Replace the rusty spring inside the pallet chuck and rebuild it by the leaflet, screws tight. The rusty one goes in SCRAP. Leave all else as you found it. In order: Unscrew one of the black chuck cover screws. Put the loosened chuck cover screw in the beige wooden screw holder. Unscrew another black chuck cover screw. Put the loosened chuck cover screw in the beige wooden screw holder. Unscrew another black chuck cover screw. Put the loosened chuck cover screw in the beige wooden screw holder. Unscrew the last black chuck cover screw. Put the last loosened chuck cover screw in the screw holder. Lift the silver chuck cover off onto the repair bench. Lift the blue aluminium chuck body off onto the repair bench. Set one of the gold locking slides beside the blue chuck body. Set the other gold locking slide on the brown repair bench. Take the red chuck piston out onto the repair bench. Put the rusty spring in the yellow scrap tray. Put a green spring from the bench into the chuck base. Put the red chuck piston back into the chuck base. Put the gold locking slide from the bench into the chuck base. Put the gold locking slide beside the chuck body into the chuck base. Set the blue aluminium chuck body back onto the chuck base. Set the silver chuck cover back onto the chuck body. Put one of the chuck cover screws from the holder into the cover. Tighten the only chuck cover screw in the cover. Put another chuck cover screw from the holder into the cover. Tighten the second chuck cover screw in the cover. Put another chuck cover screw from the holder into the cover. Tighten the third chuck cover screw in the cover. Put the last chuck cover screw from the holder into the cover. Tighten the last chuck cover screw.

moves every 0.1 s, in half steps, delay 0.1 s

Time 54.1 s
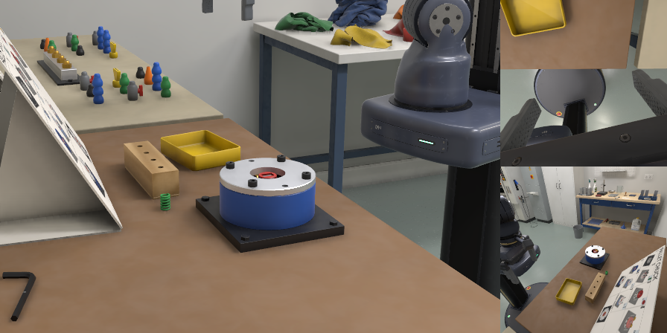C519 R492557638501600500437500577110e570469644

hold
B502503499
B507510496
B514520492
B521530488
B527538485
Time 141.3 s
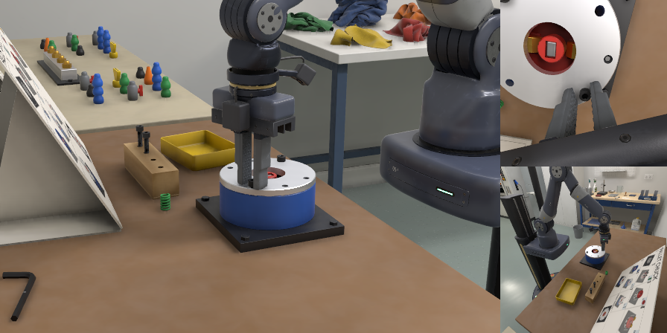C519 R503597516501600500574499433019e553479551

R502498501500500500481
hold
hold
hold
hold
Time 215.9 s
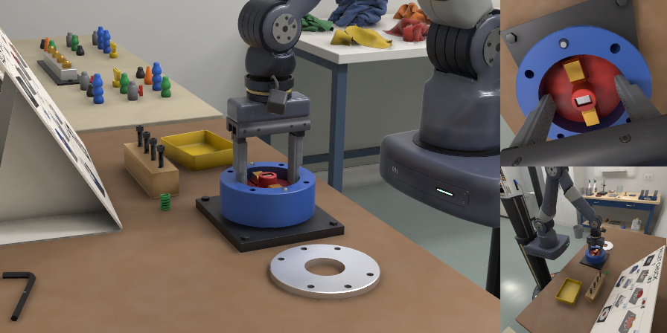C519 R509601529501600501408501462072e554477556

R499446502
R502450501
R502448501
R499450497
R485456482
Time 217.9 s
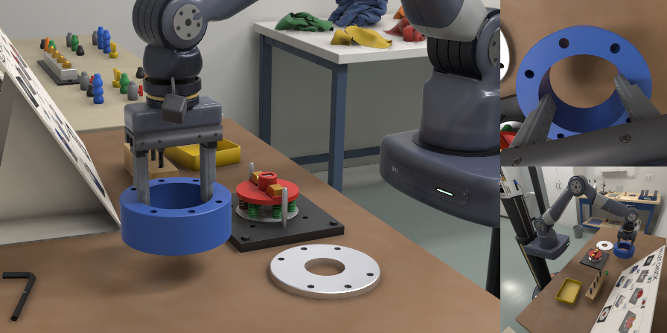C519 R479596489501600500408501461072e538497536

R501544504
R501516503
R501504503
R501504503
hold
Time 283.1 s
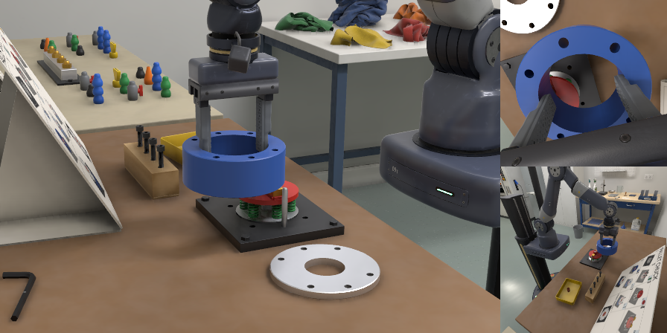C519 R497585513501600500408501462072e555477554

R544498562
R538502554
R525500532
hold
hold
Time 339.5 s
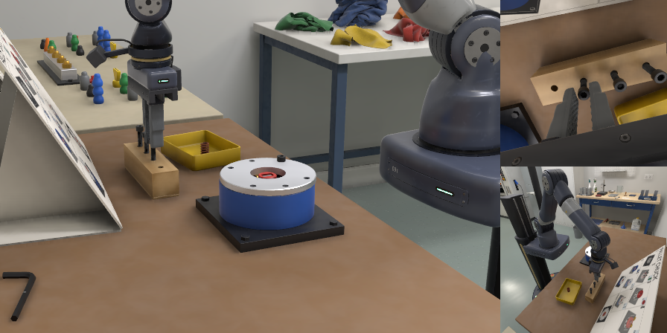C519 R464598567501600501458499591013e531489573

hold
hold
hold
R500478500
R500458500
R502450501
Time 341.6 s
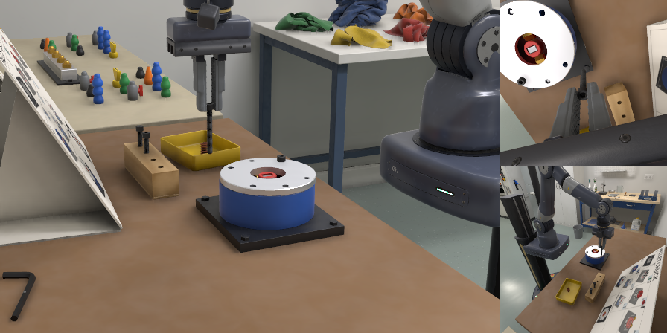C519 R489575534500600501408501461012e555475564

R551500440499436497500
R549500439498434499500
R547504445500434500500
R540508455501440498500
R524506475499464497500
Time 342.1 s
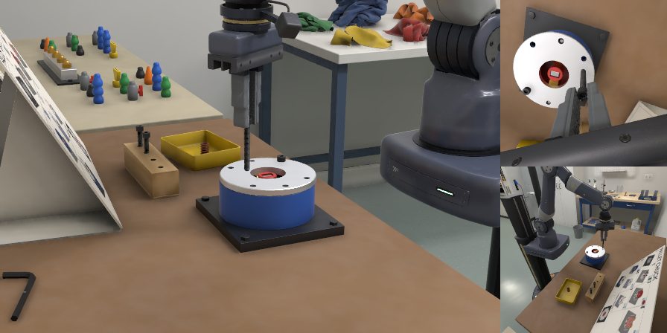C519 R502576518501600502448502415012e561474558

hold
hold
R499500502
hold
R497510503
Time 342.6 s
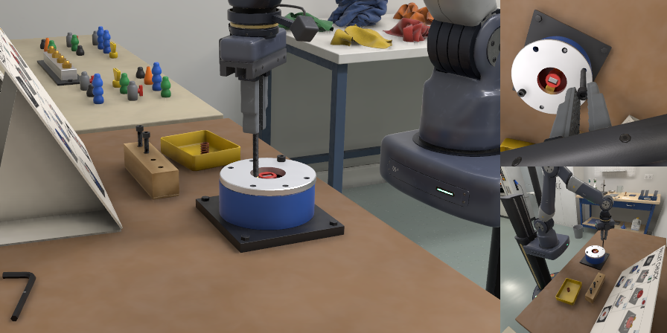C519 R504577515502600501457502410012e561474557

R494522504499500502500
R497526503
R501520503
R501512503
hold
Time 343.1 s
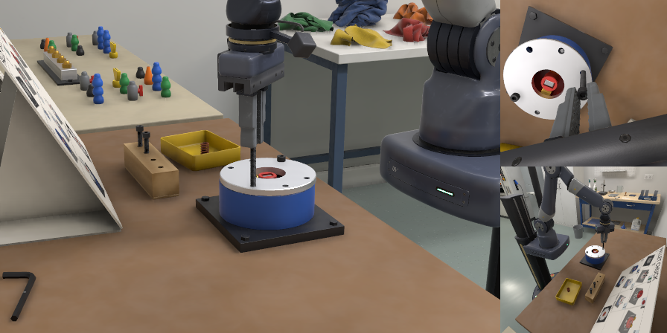C519 R503582516501600501457501410012e559475556

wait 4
R499498502
hold
hold
hold
R501518503
R502540501
R502556501
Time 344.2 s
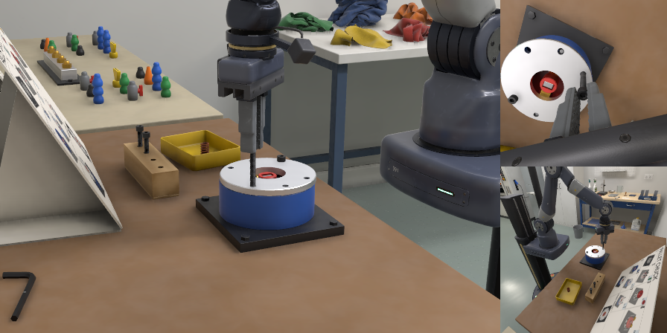C519 R503585516501600501457501410012e558475555

R502560501
R502546501
R504524501
hold
R504506501
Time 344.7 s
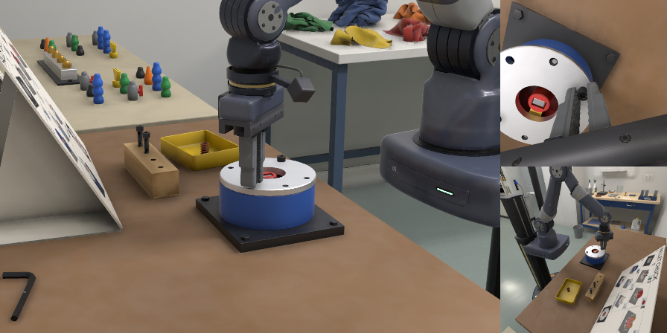C519 R503596516500600501457501410012e553479551

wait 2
R504506501500546500500
R504506501500592500500
R504506501500608500500
R502506501501608498500
R502506501500612500500
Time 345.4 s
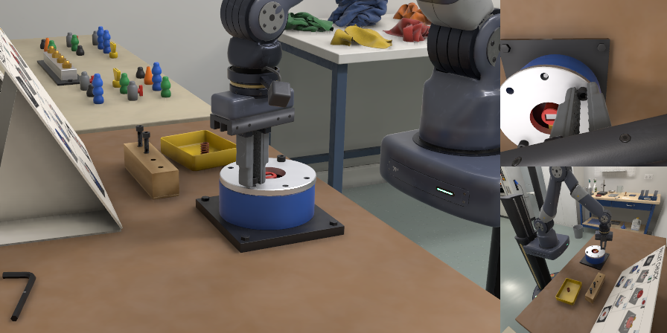C519 R503596516500600501416501445012e553479551

R502506501500610500500
R502504501498610499500
R500504500500610500500
R500504500500608500500
R500504500499612502500
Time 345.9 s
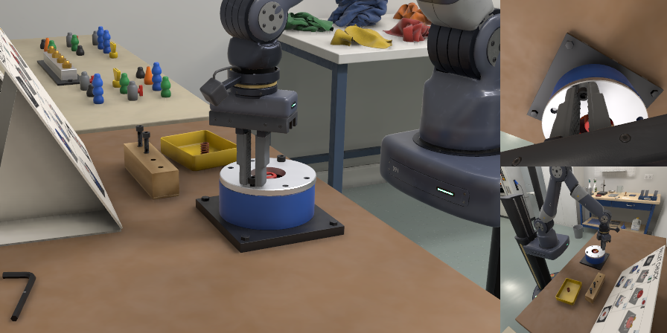C519 R503596516501600501410500544012e553479551

R500504500499610502500
R500504500500610500500
R499504502500608500500
R499504502499610502500
R499504502499610502500
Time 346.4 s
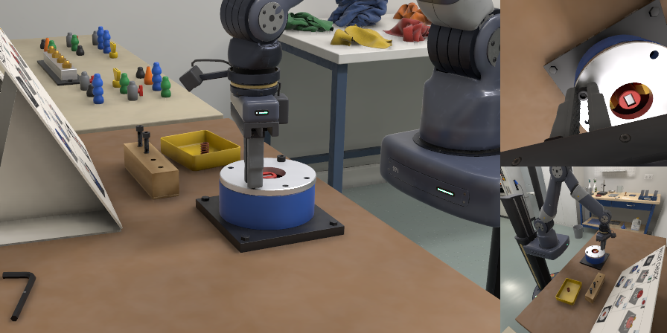C519 R504596516501600501493499600012e553479551

R499504502500612500500
R499504502500612500500
R499504504500610500500
R499504504500610500500
R501504504500610500500
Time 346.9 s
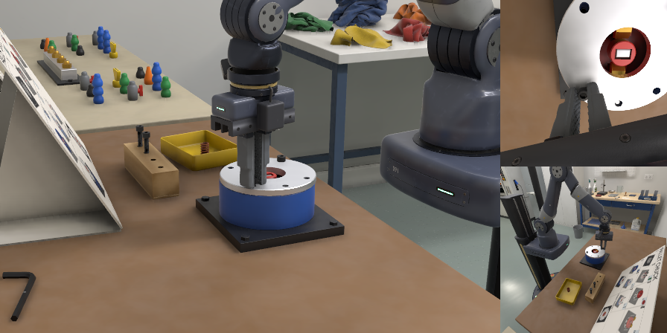C519 R503597515501600501583499556012e553479551

R501504504502612501500
R501504504502610501500
R501504504500610500500
R501504504500596500510
R502504505502518501507
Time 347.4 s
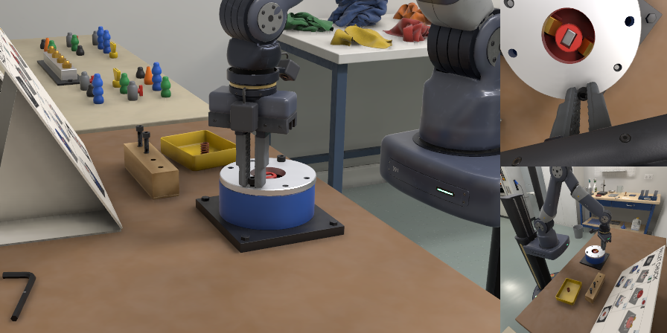C519 R503597515501600501590499457012e553479551

R503502503500436500500
R501500503500398500500
R501500503500390500500
R500500500500390500500
R501500503501390498500
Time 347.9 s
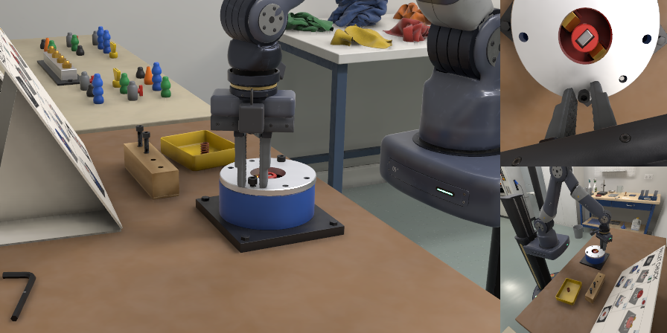C519 R503597516501600501600499503019e553479551

R501500503501390498500
R501500503500392500500
R502500501500392500500
R502500501500390500500
R500500500501390498500
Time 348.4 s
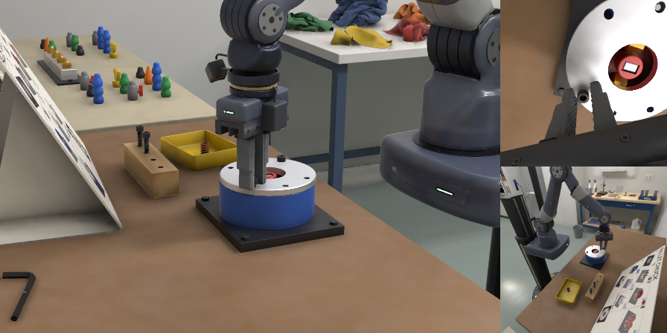C519 R503597516501600501548499588019e553480551

R501500503501392498500
R501500503498392499500
R503500503498390499500
R501500503500390500500
R500500500500392500500
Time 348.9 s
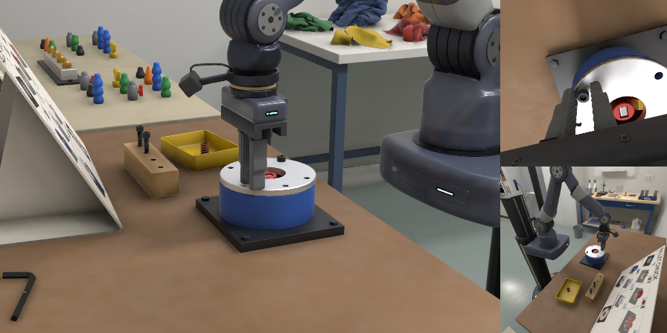C519 R503597516501600501448500585019e553479551

R500500500500390500500
R501500503500390500500
R501500503500390500500
R501500503500392500500
R501500503500390500500
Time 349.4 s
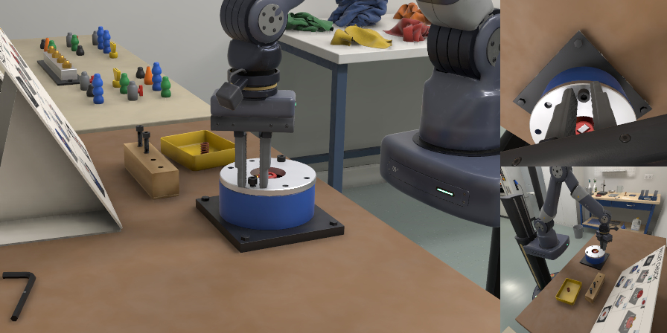C519 R503597516501600501400501498019e553479551

R501500503500392500500
R500500500500390500500
R500500500500392500500
R502500501500390500500
R502500501501390498500
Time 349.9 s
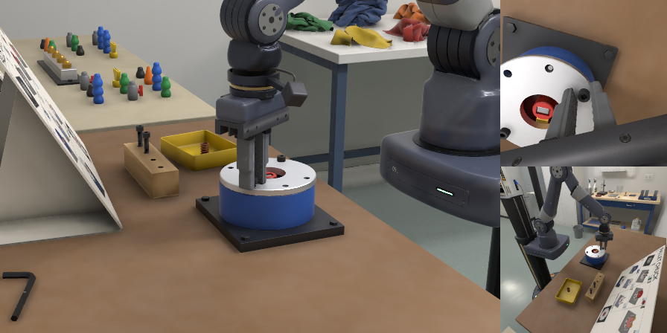C519 R503597516500600501451501413019e553480551

R501500503501390498500
R501500503500398500500
R502500501498438499500
R502500501500478500500
hold
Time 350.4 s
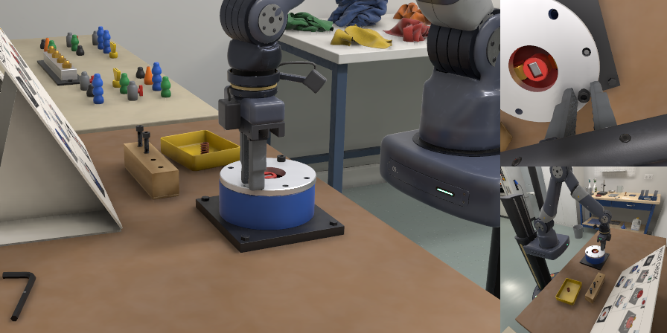C519 R503597516501600501538501407019e552480551

R501500503500500500481
hold
hold
hold
hold
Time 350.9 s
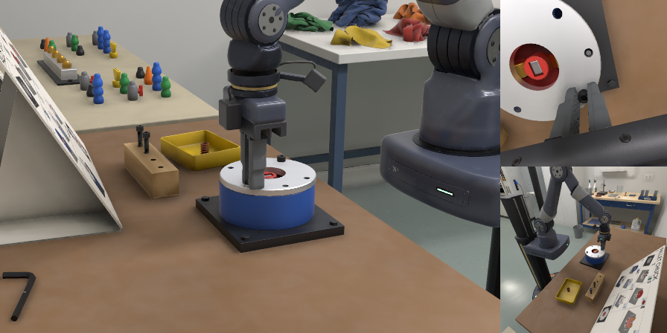C519 R503597516501600501539501408012e553480551

hold
R499500502500546500500
R499500502499594502500
R499500502499608502500
R499500502500610500500
R499500502500608500500
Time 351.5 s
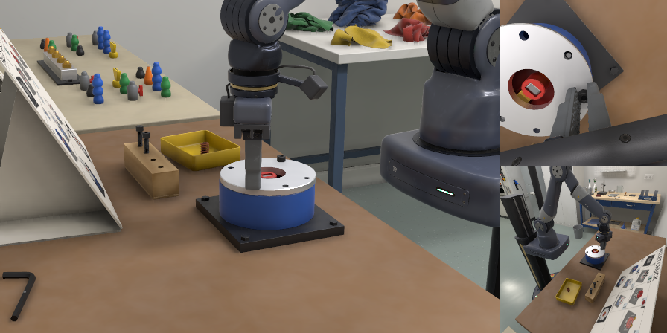C519 R503597516501600501484501401012e553480551

R499500502500610500500
R499500502502608501500
R501500504502610501500
R501500504500610500500
R501500504500608500500
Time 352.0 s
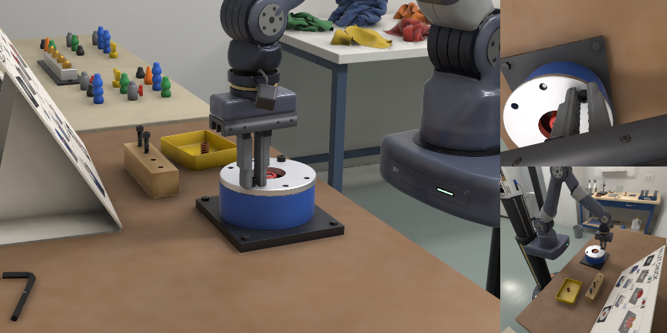C519 R503597515501600501411501454012e553480551

R501500504502610501500
R501500504502608501500
R501500503500610500500
R501500503500610500500
R501500503502610501500
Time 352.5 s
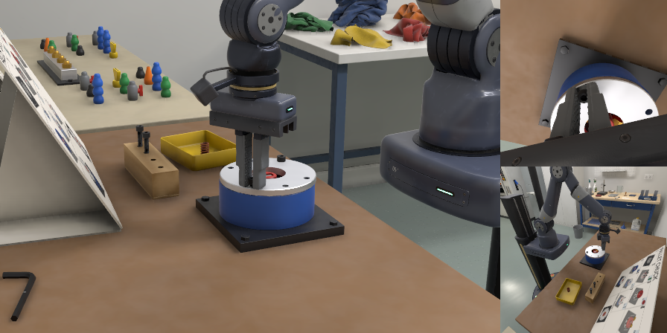C519 R503597515501600501422500562012e552480551

R503500503502608501500
R503500503500608500500
R503500503500612500500
R501500503500610500500
R501500503500610500500
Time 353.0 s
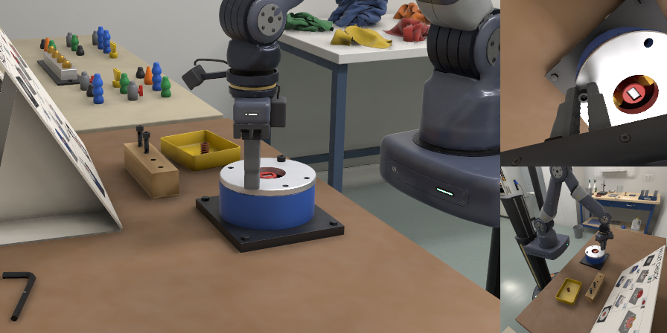C519 R503597516501600501514499599012e552480551

R501500503502612501500
R502500501500610500500
R502500501500610500500
R502500501500608500500
R502500501500610500500
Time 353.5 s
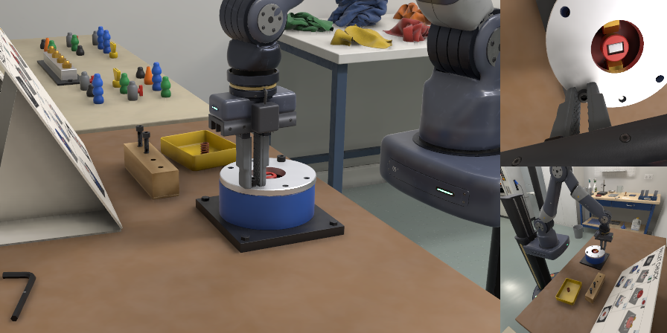C519 R503597516501600501593499537012e552480551

R502500501500612500500
R502500501500610500500
R502500501502594501510
R500500500502518501508
R500500500500436500500
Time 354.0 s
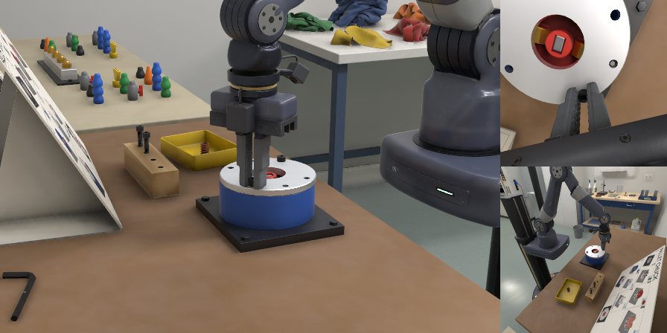C519 R503597516501600501586500449012e553480551

R501500503500398500500
R502500505501388498500
R501500503501390498500
R499500502500392500500
R502500501498390499500
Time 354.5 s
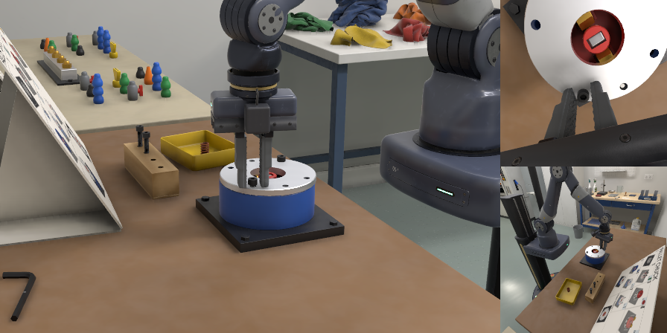C519 R503597516501600501597499523020e553480551

R501500503501390498500
R501500503500390500500
R502500501500390500500
R502500501501392498500
R502500501501392498500
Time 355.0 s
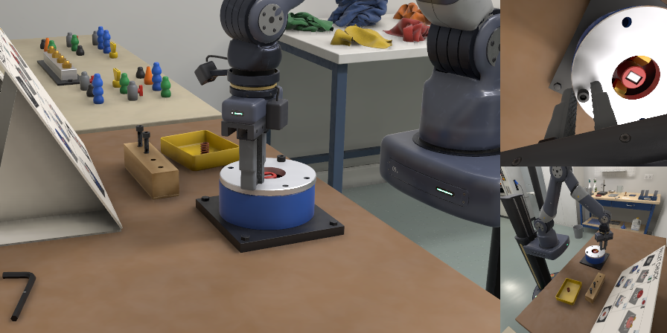C519 R503597516501600501528499596020e553479551

R501500503500392500500
R501500503500392500500
R501500503500392500500
R501500503500390500500
R501500503501392498500
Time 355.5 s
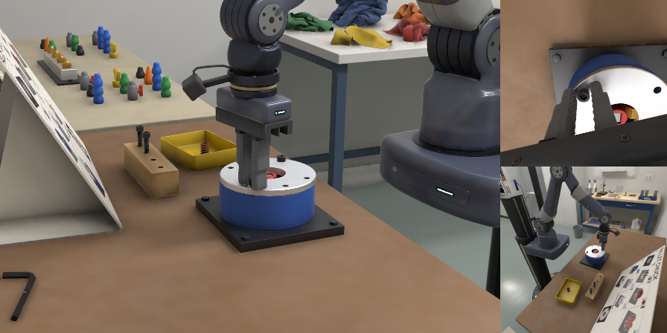C519 R503597516501600501431500573020e553480551

R501500503501390498500
R499500502500392500500
R500500500500390500500
R500500500500388500500
R502500501500392500500
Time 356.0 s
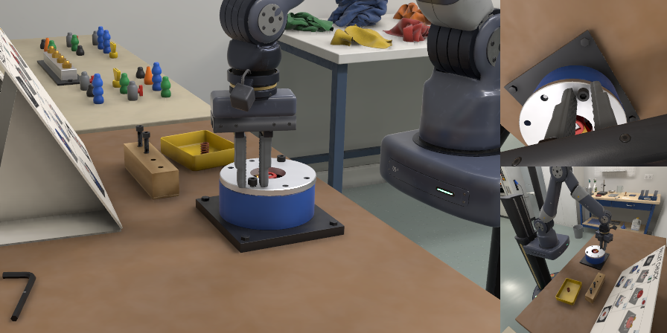C519 R503597516501600501403501477020e552480551

R502500501498392499500
R502500501499390497500
R501500503500390500500
R500500500500390500500
R502500501500390500500
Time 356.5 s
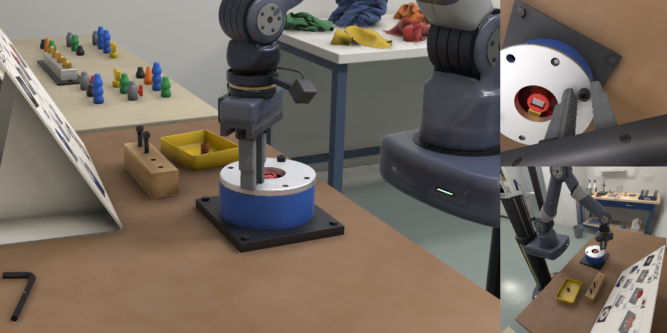C519 R503597516501600501460501408019e552480551

R502500501500400500500
R502500501500438500500
R501500503500480500500
hold
R501500503500500500480
